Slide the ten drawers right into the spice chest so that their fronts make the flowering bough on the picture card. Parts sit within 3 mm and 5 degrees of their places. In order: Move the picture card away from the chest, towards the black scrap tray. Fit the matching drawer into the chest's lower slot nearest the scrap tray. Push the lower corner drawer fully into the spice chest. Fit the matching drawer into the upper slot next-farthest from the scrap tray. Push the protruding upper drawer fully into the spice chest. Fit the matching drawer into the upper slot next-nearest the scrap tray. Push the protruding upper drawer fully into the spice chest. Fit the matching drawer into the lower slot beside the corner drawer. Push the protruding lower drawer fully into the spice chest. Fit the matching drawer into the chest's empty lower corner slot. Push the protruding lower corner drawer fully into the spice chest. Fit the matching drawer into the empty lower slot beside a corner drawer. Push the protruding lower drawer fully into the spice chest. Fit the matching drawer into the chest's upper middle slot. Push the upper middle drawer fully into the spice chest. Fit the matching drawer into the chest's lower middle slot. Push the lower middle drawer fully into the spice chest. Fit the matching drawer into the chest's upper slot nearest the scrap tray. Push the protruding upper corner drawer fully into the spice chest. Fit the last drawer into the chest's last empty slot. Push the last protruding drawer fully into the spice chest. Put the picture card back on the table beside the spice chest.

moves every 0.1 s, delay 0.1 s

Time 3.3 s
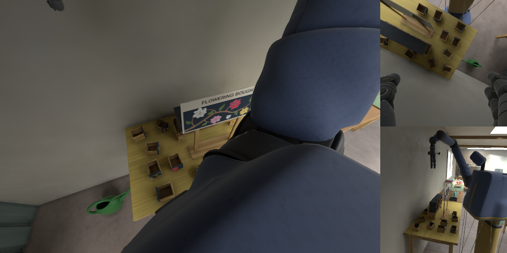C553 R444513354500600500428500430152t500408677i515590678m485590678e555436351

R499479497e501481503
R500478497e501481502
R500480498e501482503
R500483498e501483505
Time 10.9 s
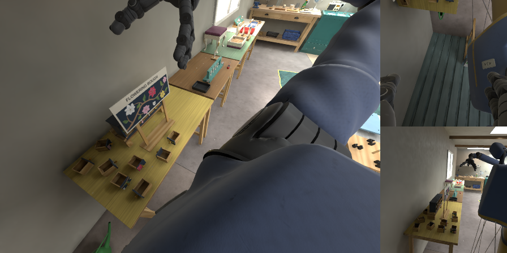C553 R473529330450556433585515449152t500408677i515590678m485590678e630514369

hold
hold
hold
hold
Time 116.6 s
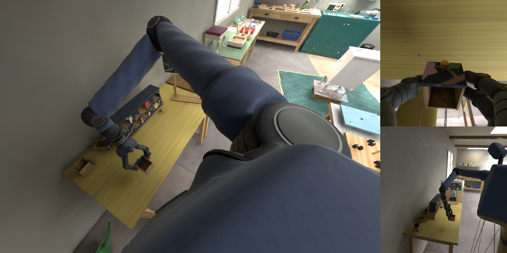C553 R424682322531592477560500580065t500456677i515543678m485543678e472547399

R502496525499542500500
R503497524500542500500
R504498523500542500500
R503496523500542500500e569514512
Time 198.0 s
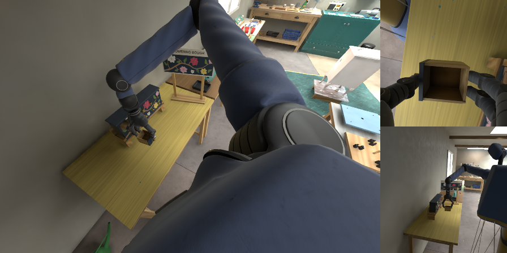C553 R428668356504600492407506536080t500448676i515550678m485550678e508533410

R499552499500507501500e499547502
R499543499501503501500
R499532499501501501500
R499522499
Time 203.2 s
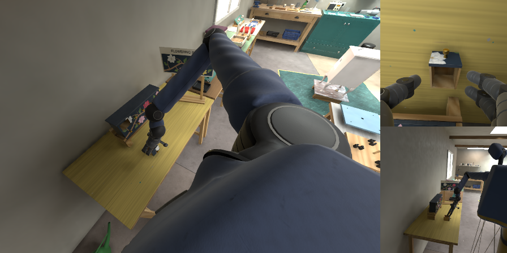C553 R433691352465592518453500412082t500447677i515552678m485552678e525560413

R499514499
R499521499
R500525499t500501500i500499500m500499500e505518499
R500522499t500504500i500497500m500497500
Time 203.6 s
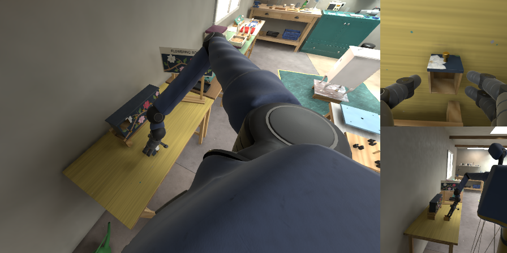C553 R433697352466592518453500412082t500447677i515552678m485552678e525565413

R500516498t500501500i500499500m500499500
R500508498t500504500i500497500m500497500
Rt500499500i500501500m500501500
Ri500501500m500501500
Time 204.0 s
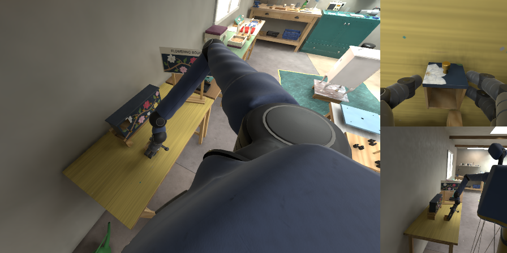C553 R433705352466592518453500412078t500449677i515550678m485550678e525570412

Rt500504500i500496500m500496500
Ri500495500m500495500
Rt500505500
Rt500505500i500495500m500495500
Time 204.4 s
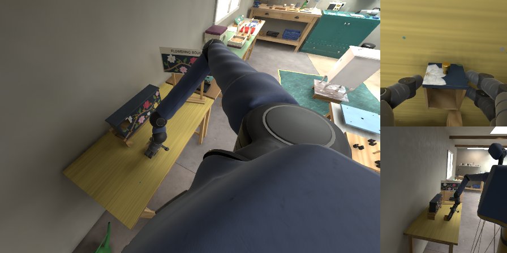C553 R433705352465592518453500412073t500452677i515547678m485547678e525570412

Rt500504500i500495500m500495500
Ri500498500m500498500
Rt500509498i500494499m500494499
Rt500516497i500490498m500489498
R500497498t500516497i500488498m500488498
R500492498t500517497i500487498m500486498
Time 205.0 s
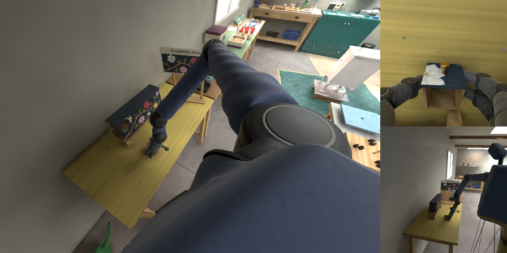C553 R433705352465592518453500412065t500456676i515544678m485544678e525570412

R500484498m500487498
R500476498t500516497e503484502
R500470499t500515497e504480502
R499473499i500488498m500488498e503481502
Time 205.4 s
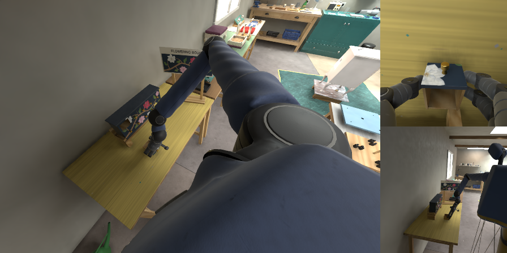C553 R433699352465592518453500412065t500457676i515543678m485544678e525566413

R499480499e502486501
R500489498e503493501
Rt500514498e504498500
hold
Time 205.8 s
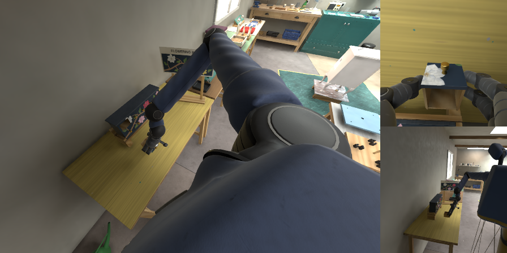C553 R433691352465592518453500412065t500456676i515543678m485544678e525560413

hold
hold
hold
R499487499
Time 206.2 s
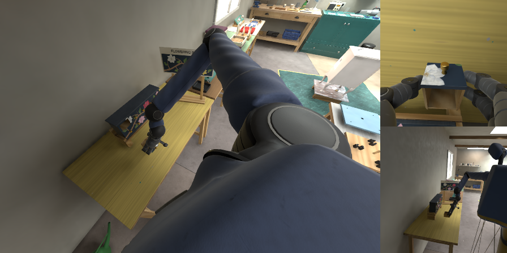C553 R433691352466592518453500412065t500456677i515543678m485544678e525560413

R496476501
R488466505e499475501
R478460509e492469501
R471455512501501501500e490465499
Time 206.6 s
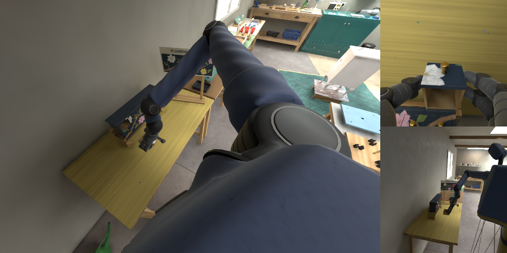C553 R429680354465592518453500412065t500456677i515543678m485544678e524553413

R469454513e493467498
R471460512e495473498
R474469511e496479498
R479481510e494488498
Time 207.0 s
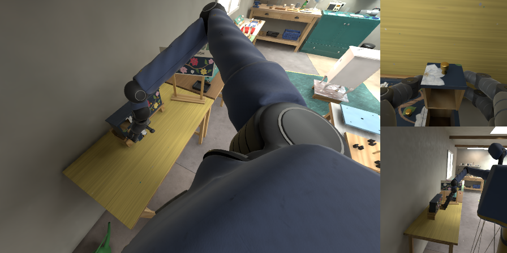C553 R417664361465592519452500412065t500456677i515543678m485544678e519540413

R484492507e496496499
R490497504501500501500
hold
hold
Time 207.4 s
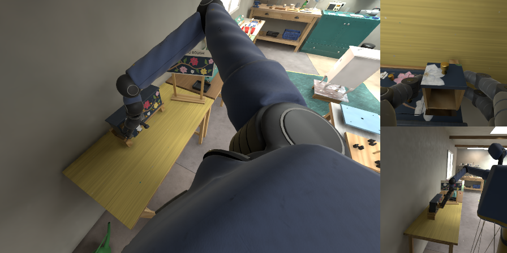C553 R411660364464591520452500412065t500456677i515543678m485544678e516536412

Ri500489499m500489499
hold
hold
R498498500500501500500
R497497502
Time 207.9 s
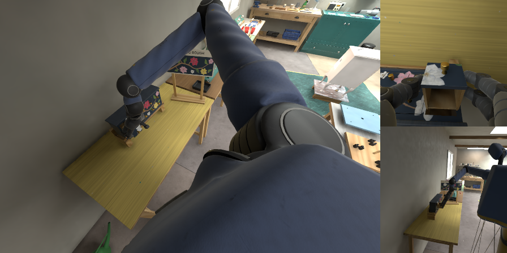C553 R411660364464591520452500412065t500456677i515543678m485544678e516536412

hold
hold
R500498498500500500500t500513498i500490499
hold
hold
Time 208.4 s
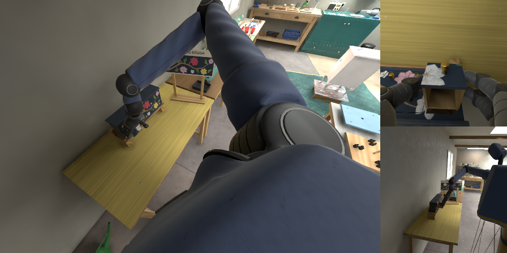C553 R410660364464591520452500412065t500456677i515544678m485544678e516536412

hold
R497499500
R494499502499500500500
R493498503
R492498503
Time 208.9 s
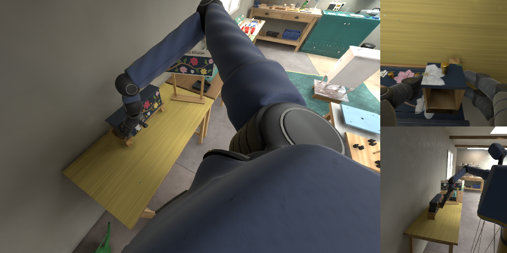C553 R409660365464591519452499413065t500456677i515544678m485544678e516536412

R490498503
R489498504
R487498505
R485499506
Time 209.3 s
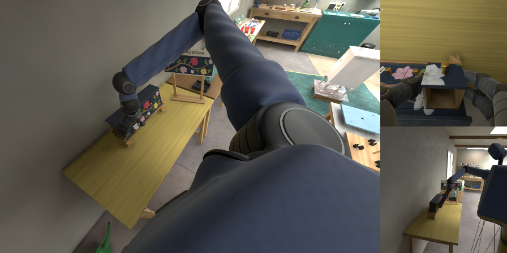C553 R405660367465592519452499412065t500456677i515544678m485544678e514536411

R487499505e495499499
R492498503e500499500
R496497501
R499498499
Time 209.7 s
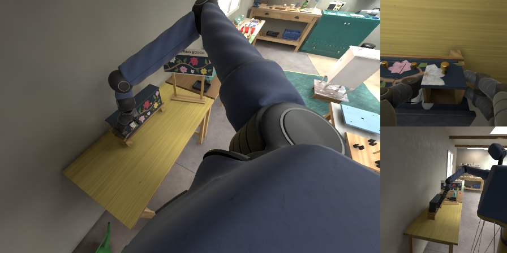C553 R400660370465592519452499413065t500456677i515544678m485544678e511535411

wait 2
Rt500510498i500492499m500492499
Rt500503500i500497500m500497500
Rt500499500i500501500m500501500
Rt500498500i500502500m500502500
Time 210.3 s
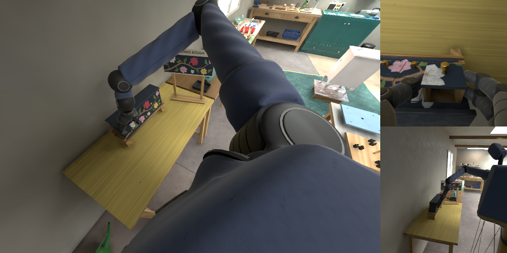C553 R399660370464592519452499413065t500456677i515544678m485544678e511536411

Rt500497500i500504500m500503500
Rt500496500i500504500m500504500
Rt500495500i500504500m500504500
hold
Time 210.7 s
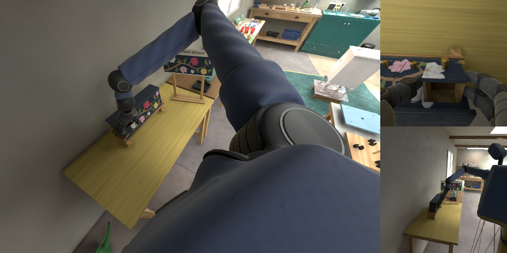C553 R400660370464592519452499413072t500452677i515547678m485547678e511536411

Rt500498500
hold
R501499498
R506499495
R513500492500499499500
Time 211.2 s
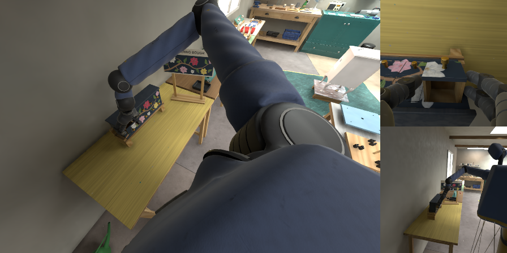C553 R400660370464592519452499413078t500449677i515549678m485549678e511536411

R521503488499499498500
R528507486499500497500e512503502
R533508490499500496500e519503503
R533507499499499496500e525503503
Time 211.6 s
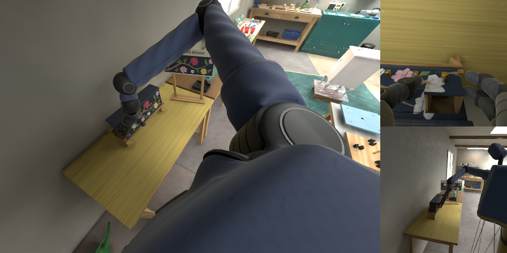C553 R408661366466593518452499412078t500449677i515549678m485549678e515536412

R527507511
R519506518499500499500
R507502518
R496499513
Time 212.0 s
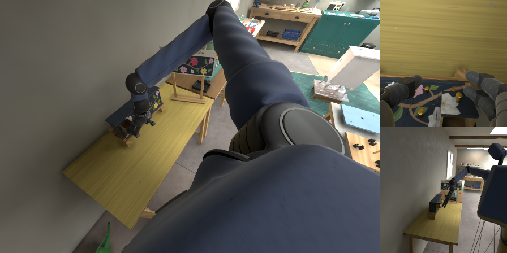C553 R420665370469594516453500412078t500449677i515549678m485550678e527538413

R487496510
R482494509e490496499
R480493509
R480494509
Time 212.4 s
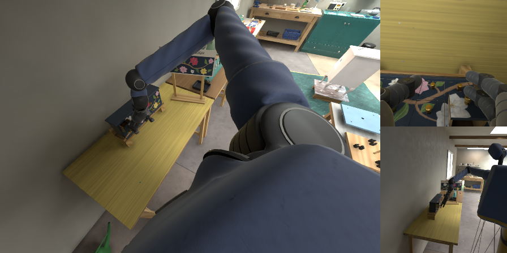C553 R416664376470594516453500412078t500449677i515549678m485550678e526538413

R485496507
R489497505
R492498503
R495498501
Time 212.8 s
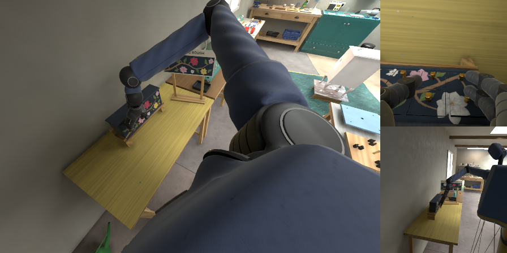C553 R409663380470594516453500412078t500449677i515549678m485550678e522537412

R501498497
R506498495
R506499495
hold
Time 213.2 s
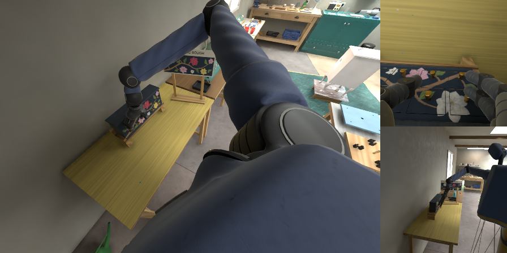C553 R409663380470594516453500412078t500449677i515549678m485550678e522537413

hold
hold
R509497496
R518494495e519497501
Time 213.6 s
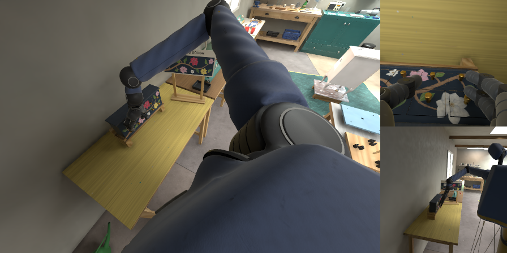C553 R410663379470594516453500412078t500449677i515549678m485550678e523537412

R521485504501500502500e529493500
R519475516502500503500
R519468524502500503500
R519465528502500504500
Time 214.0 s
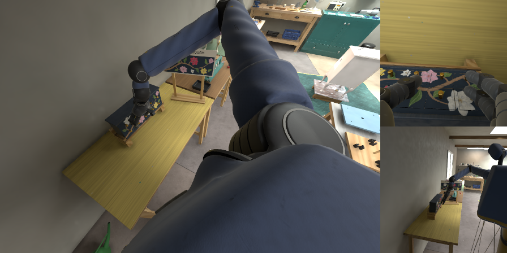C553 R419655383467593518453500412078t500449677i515549678m485550678e534534413

R520466530502500504500e555495495
R520466529503500504500e551494493
R515467522503500503500e541494493
R509469514502500502500e529495494
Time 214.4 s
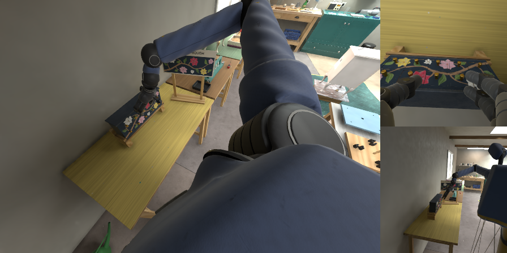C553 R427641396461590521453500412078t500449677i515549678m485550678e556531410

R504474507e516493495
R501482502
R499490499500500500500
hold
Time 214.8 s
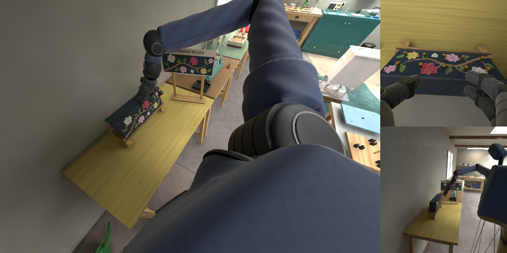C553 R428632400460589521453500412078t500449677i515549678m485550678e563527408

hold
hold
R502488501t500508500i500492500m500492500
R505477505500499499500t500512500i500488500m500488500
R512471516499498498500t500512500i500488500m500488500
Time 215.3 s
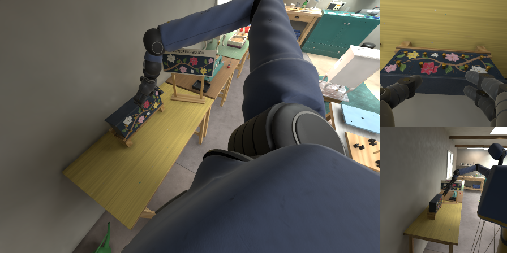C553 R429630400460589521453500412076t500450677i515548678m485549678e564526408

R519472528498498497500t500512500i500488500m500488500e527495492
R526473538498497496500t500512500i500488500m500488500e530496491
R529475543498497495500t500513500i500487500m500487500e526499492
R530475544498496494500t500502500i500499500m500499500e520499493
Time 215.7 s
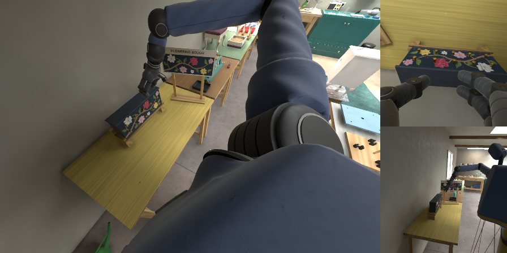C553 R436619412463591518456500410045t500466677i515533678m485534678e575524405

R529473544498495493500t500506499i500495499m500495499e514494494
R528472543498495493500t500504500i500496500m500496500e507490495
R528472543498496492500t500506499i500495499m500495499
R529473543498495492500t500510497i500492498m500492498
